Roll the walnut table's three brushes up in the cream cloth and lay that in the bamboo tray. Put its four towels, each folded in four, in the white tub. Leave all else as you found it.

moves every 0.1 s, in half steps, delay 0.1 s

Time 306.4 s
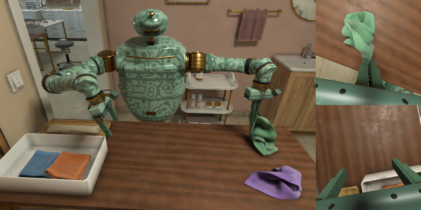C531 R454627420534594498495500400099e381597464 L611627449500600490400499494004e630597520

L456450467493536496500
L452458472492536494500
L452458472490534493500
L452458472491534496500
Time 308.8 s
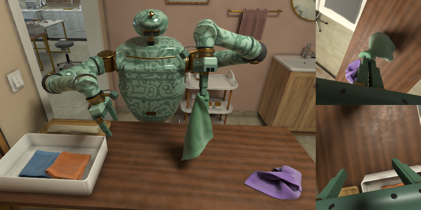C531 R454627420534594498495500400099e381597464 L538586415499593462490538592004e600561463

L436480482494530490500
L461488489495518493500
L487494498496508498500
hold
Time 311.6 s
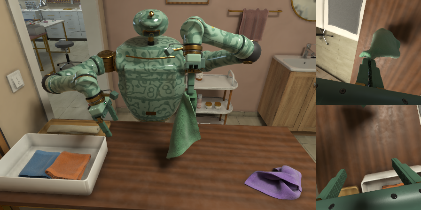C531 R454627420534594498495500400099e381597464 L529583412498591459505541591004e593560458

hold
hold
hold
hold
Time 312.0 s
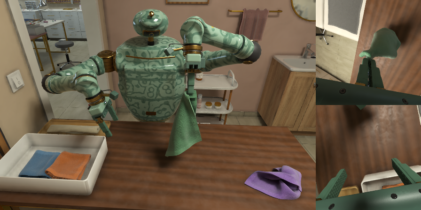C531 R454627420534594498495500400099e381597464 L529583412498591459505541591004e593560458

hold
hold
hold
hold
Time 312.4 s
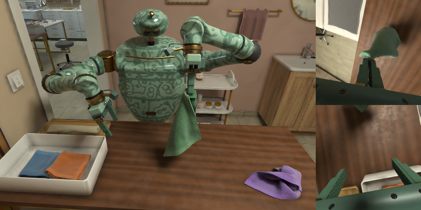C531 R454627420534594498495500400099e381597464 L529583412498591459505541591004e593560458

hold
hold
hold
hold
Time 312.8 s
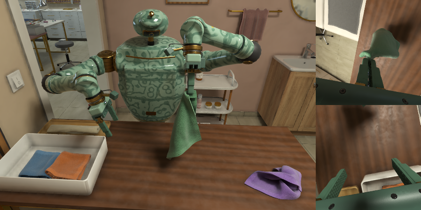C531 R454627420534594498495500400099e381597464 L529583412498591459505541591004e593560458

hold
hold
hold
hold
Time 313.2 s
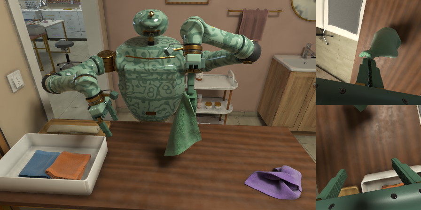C531 R454627420534594498495500400099e381597464 L529583412498591459505541591004e593560458

hold
hold
hold
hold
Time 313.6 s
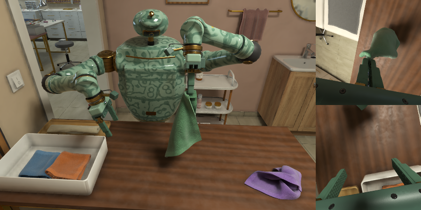C531 R454627420534594498495500400099e381597464 L529583412498591459505541591004e593560458

hold
hold
hold
hold
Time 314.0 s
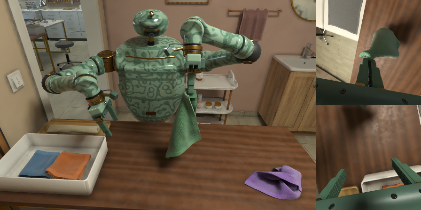C531 R454627420534594498495500400099e381597464 L529583412498591459505541591004e593560458

hold
hold
hold
hold
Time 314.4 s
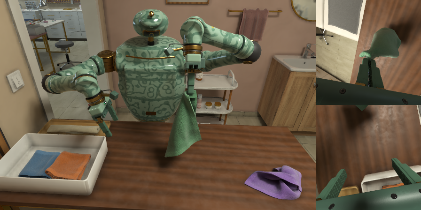C531 R454627420534594498495500400099e381597464 L529583412498591459505541591004e593560458

hold
hold
hold
hold
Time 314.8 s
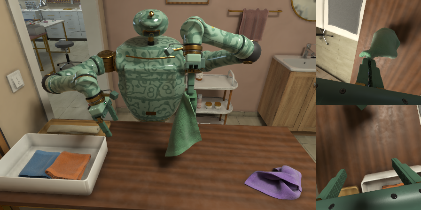C531 R454627420534594498495500400099e381597464 L529583412498591459505541591004e593560458

hold
hold
R498498499 L496498504
R488496492499496502500 L472500524497506496500
